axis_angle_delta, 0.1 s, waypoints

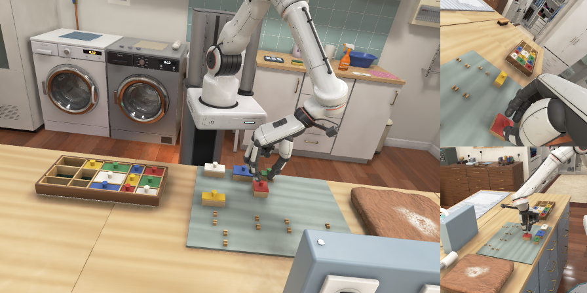R 553 32 78, 1 0 -100, -24 -97 0, 17, tips 21 48 176, 34 86 178, 9 85 178, -14 57 94, -30 55 85. Base. Camera 1259 -342 579, -84 26 -48, 23 96 12

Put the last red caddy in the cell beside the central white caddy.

position: 0.0 0.0 -0.4; gripper: 1.6; thumb: 0.0 0.0 -0.1; middle: 0.0 0.0 0.0; ring: 0.0 0.0 0.0; little: 0.0 0.0 0.0
base: 0.0 0.0 0.0
